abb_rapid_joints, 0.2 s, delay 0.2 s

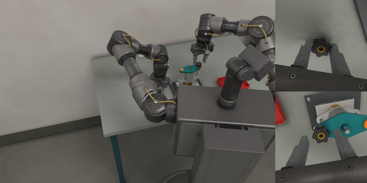R joints 120 -11 -112 73 -72 37 150, 528 48 213, 0 0 -100, -40 92 0, 48. L joints 106 36 -124 120 -63 0 148, 450 265 28, 0 0 -100, -37 -93 0, 34. Torso joints 683. Base. Camera -578 223 1172, 66 11 -74, 12 -99 -4
T_ROB_R: MoveAbsJ [120.3,-11.1,-112.1,72.7,-71.9,36.6,150.4], vmax, fine, tool0;
T_ROB_R: g_MoveTo 48.3;
T_ROB_L: MoveAbsJ [106.3,35.8,-124.2,119.7,-62.6,-0.3,148.4], vmax, fine, tool0;
T_ROB_L: g_MoveTo 33.7;
Set_torso [682.6];
Set_base [0.0,0.0,0.0];

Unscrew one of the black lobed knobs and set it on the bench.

T_ROB_R: MoveAbsJ [118.3,-10.8,-112.2,73.9,-70.9,34.2,151.7], vmax, fine, tool0;
T_ROB_R: g_MoveTo 23.3;
T_ROB_L: MoveAbsJ [103.4,36.7,-121.5,119.3,-64.6,-1.7,147.7], vmax, fine, tool0;
T_ROB_L: g_MoveTo 47.7;
Set_torso [683.8];
